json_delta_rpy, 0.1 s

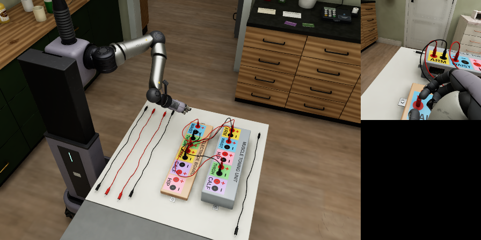R 171 -509 130, 63 -11 -77, -18 -98 -1, 10, tips 15 24 90, 14 56 91, 5 36 62, -8 34 55. Base. Camera -942 -895 1185, 68 25 -69, 35 -94 1

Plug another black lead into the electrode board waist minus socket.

{"arm": {"position": {"x": 7.7, "y": 16.8, "z": -13.1}, "rotation": {"roll": 0.7, "pitch": 2.1, "yaw": -0.3}}}
